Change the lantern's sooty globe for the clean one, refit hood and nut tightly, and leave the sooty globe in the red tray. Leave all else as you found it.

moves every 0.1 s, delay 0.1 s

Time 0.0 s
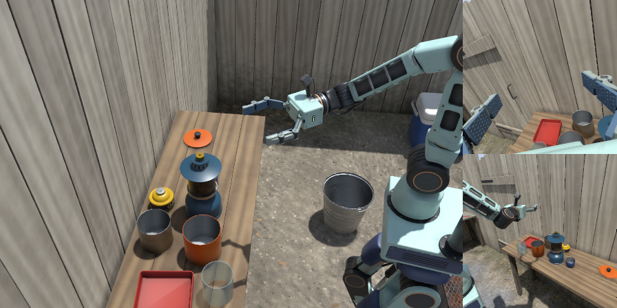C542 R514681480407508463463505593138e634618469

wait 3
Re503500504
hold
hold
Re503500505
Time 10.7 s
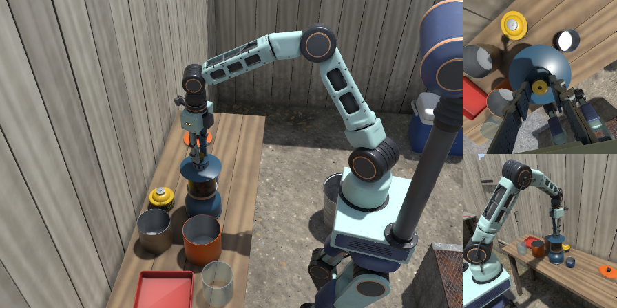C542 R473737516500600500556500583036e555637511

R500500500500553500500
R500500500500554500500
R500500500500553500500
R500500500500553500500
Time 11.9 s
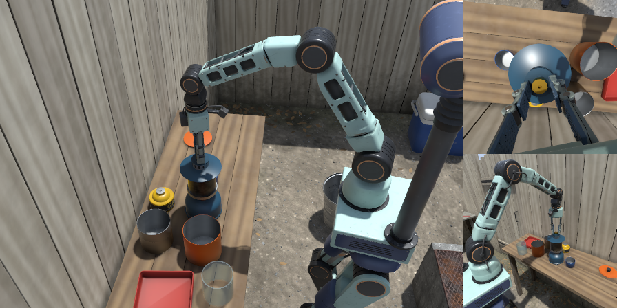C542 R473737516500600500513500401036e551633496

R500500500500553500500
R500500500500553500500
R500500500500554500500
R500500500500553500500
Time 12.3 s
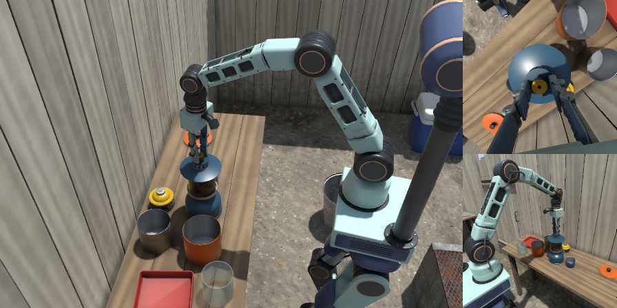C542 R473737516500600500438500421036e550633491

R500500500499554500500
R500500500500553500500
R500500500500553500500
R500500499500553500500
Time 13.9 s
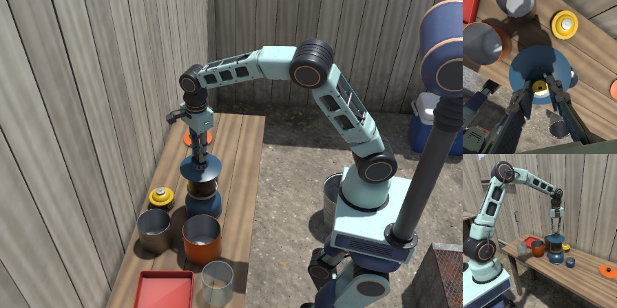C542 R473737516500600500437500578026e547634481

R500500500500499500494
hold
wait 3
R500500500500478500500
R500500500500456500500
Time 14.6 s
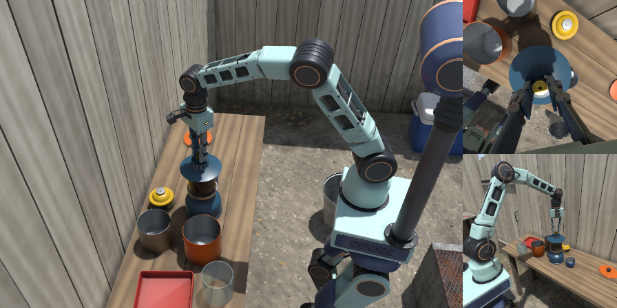C542 R473737516500600500437500577026e547634481

R500500501500447500500
R500500501500447500500
R500500501500447500500
R499500501500447500500
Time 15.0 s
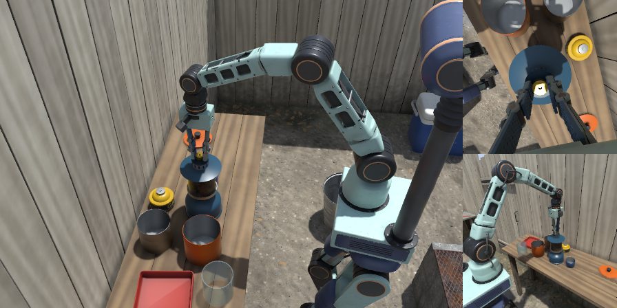C542 R473737516500600500401500516026e548634485

R499500501500446500500
R499500501500447501500
R499500501500447501500
R498500501500446500500
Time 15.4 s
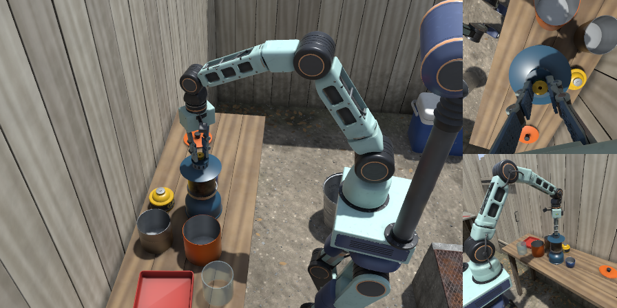C542 R473737516501600499420500440026e550633489

R498500501500446500500
R498500500500446501500
R498500500500446501500
R498500500500447501500
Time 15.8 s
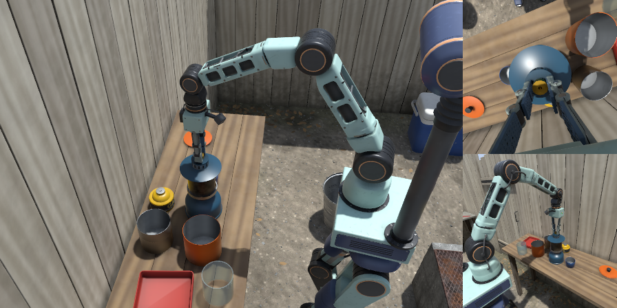C542 R473737516501600500488500401026e551633494

R498500500500446501500
R498500499500446501500
R498500499500446501500
R498500499500447501500
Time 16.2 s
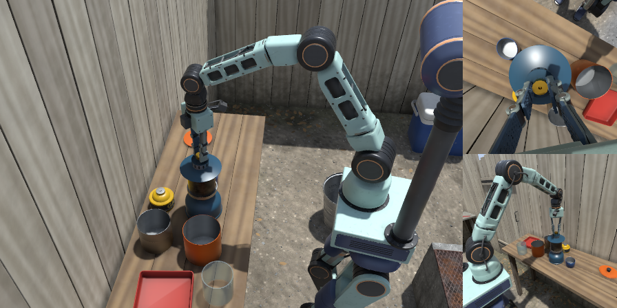C542 R473737516501600500563500423026e552634498

R498500499500446501500
R499500499500446500500
R499500499500446500500
R499500499500445501500
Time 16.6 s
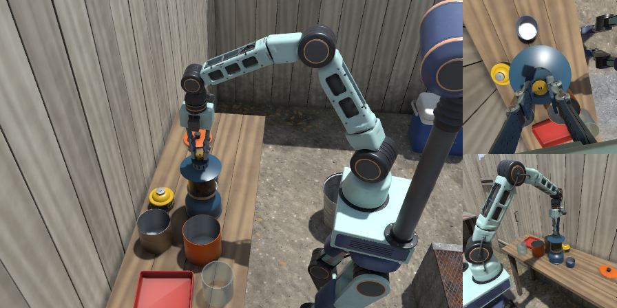C542 R473737516501600501600499491026e553634503

R499500499500446500500
R500500499500446500500
R500500499499447500500
R500500499500450500500
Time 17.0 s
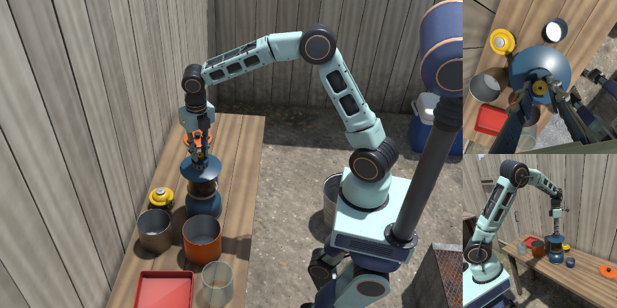C542 R473737516500600501575500566026e555635508

R500500499500468500500
R501500500500489500510
hold
hold
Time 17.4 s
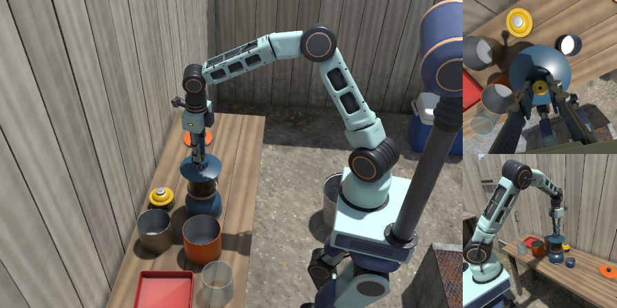C542 R473737516499600500535500594027e556636511

R500500500
hold
hold
R500500500499522500500
R500500500499545500500
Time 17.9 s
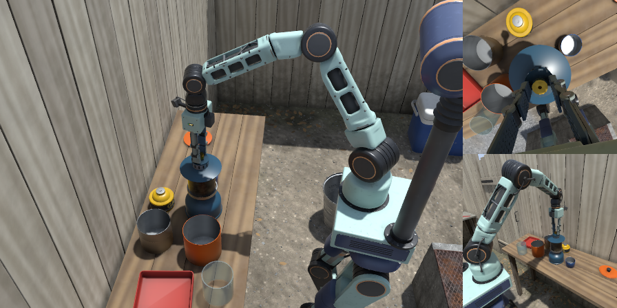C542 R473737516499600500536500593037e556636511

R500499500500554500500
R499499499500554500500
R499500500500553500500
R500500501500553500500
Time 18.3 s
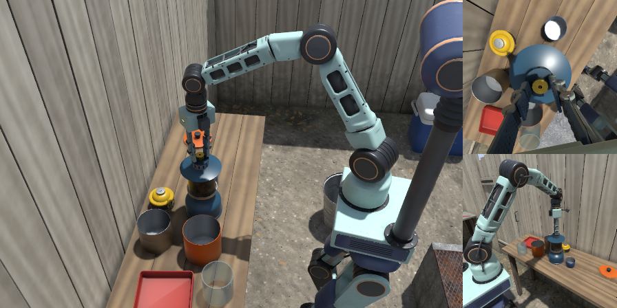C542 R473737516500600500589500546036e554635506

R500500500500553500500
R500500499500553500500
R500500500500554500500
R500500500500553500500
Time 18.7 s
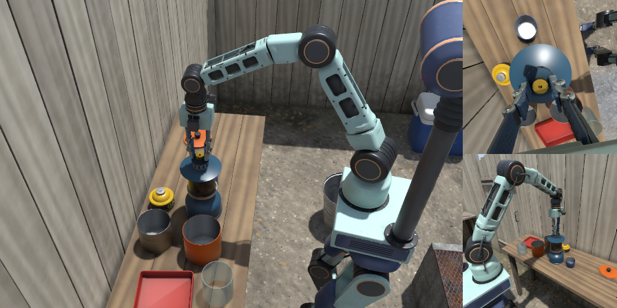C542 R473737516500600500595500468036e553634501

R500500500500554500500
R500500500500554500500
R500500500499554500500
R500500500499553500500
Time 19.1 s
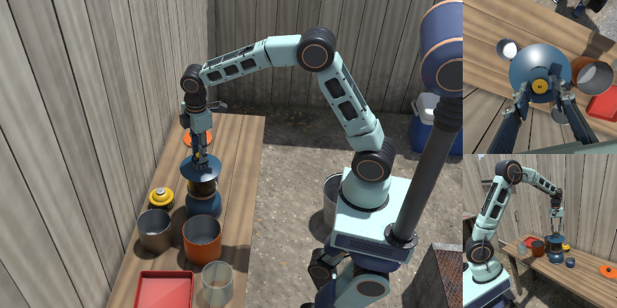C542 R473737516500600501542500409036e552633496

R500500500500553500500
R500500500500553500500
R500500499500552500500
R500500500500554500500
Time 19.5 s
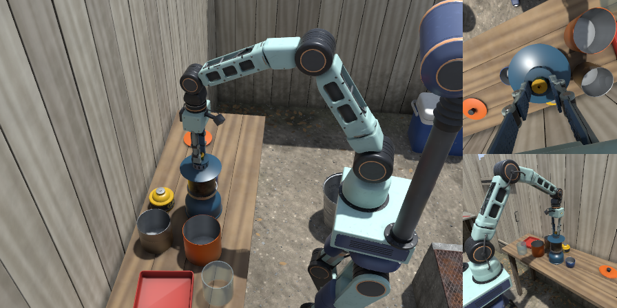C542 R473737516500600500464500407036e550633492

R500500500500554500500
R500500500500553500500
R500500500500553500500
R500500500500553500500
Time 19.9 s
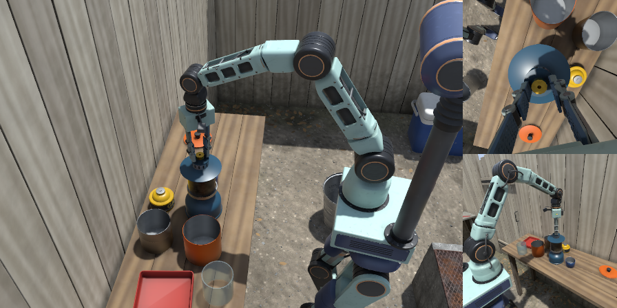C542 R473737516500600500408500462036e549633487

R500500500499553500500
R500500500499553500500
R500500500500554500500
R500501499500550500500
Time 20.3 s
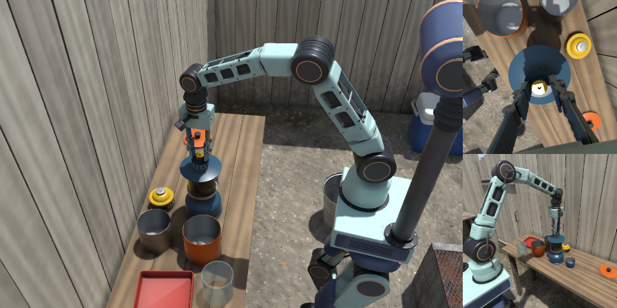C542 R473737516500600499408500540036e548634483

R500501500500530500500
R500500500500511500500
hold
R501500500500499500484
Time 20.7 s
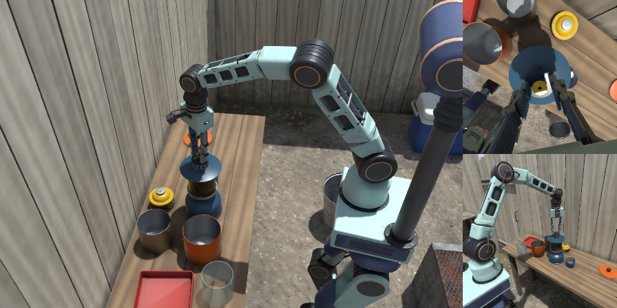C542 R473737516499600500437500578036e547634480

hold
hold
R500500500
hold
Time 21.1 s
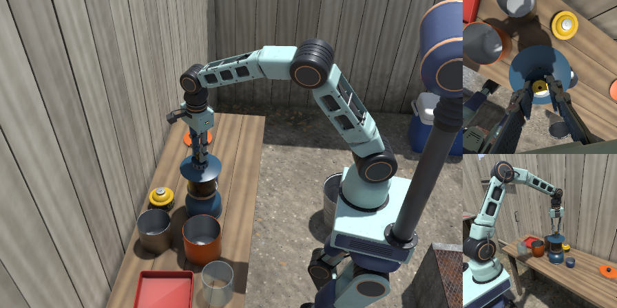C542 R473737516499600500437500577027e547634480

hold
R500500500500478500500
R500500500500456500500
R500500500500447500500
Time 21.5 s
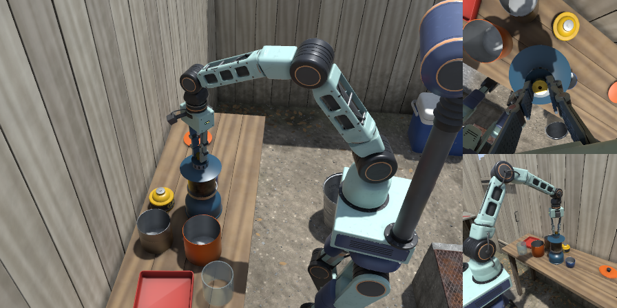C542 R473737516500600500428500569026e547634481

R500500500501446500500
R499500500501447500500
R499500501500446500500
R499500501500447500500
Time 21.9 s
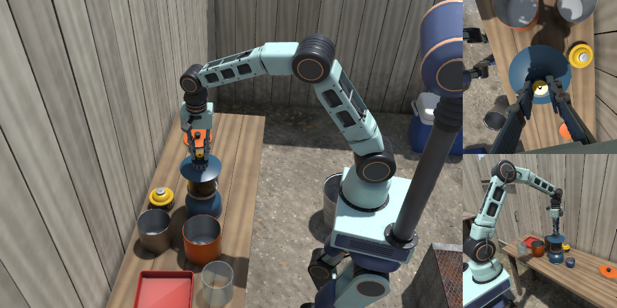C542 R473737516500600500400500495026e549633486

R499500501500447500500
R499500501500446500500
R499500500500447500500
R498500500500447500500
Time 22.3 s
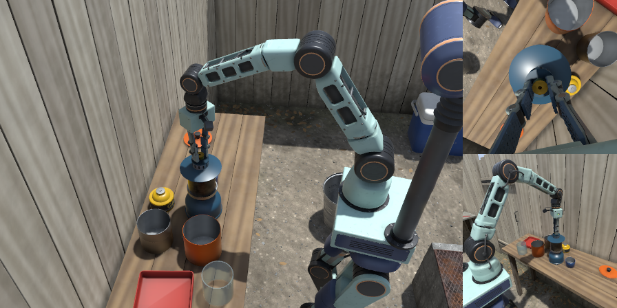C542 R473737516500600500434500425026e550633490

R498500500500446500500
R498500500500447501500
R498500500500447501500
R498500500500446501500
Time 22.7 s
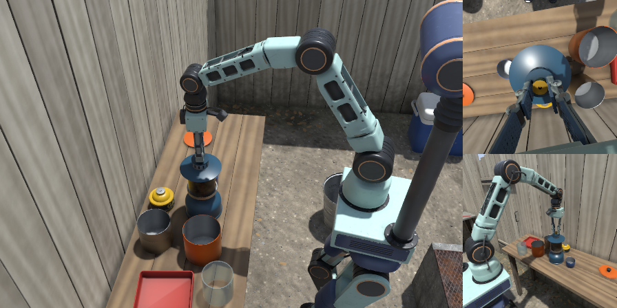C542 R473737516501600500508500400026e551633494

R498500500500446500500
R498500499500446501500
R499500499500447501500
R499500499500446501500
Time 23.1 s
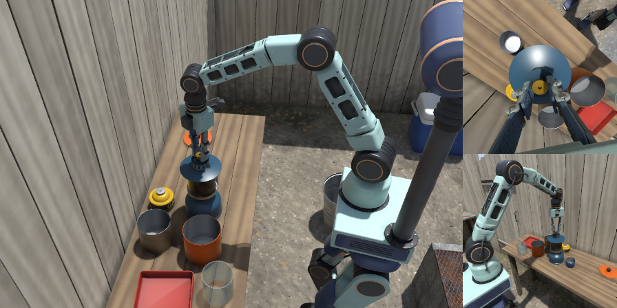C542 R473737516501600500577500436026e552634499

R499500499500445500500
R499500499500446500500
R499500499500447501500
R499500499500447500500
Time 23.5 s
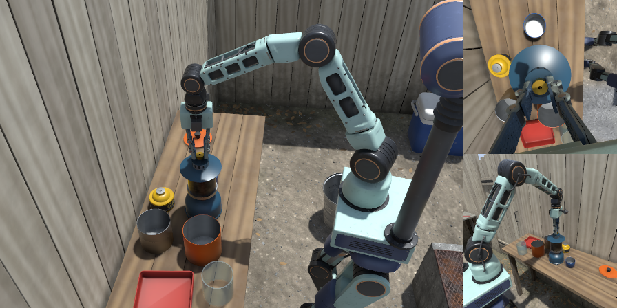C542 R473737516500600501599500513026e554634504

R500500499500446500500
R500500499500447500500
R500500499500451500500
R500500500500469500500
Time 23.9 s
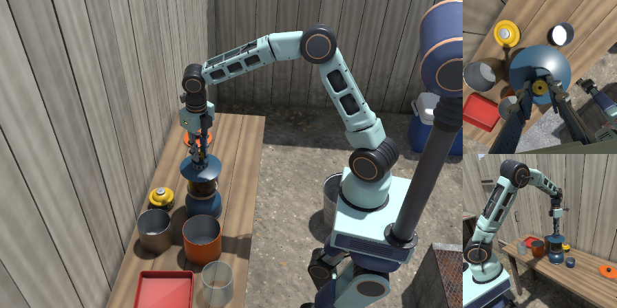C542 R473737516500600501560500580026e555636509

R500500500500488500510
hold
hold
hold
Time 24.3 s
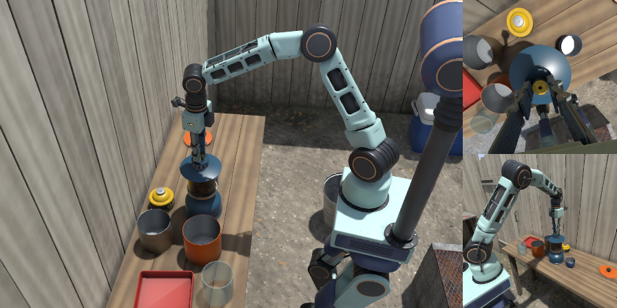C542 R473737516499600500535500594033e555636511

hold
hold
R500500500500523500500
R500500500499545500500
R500499499500553500500
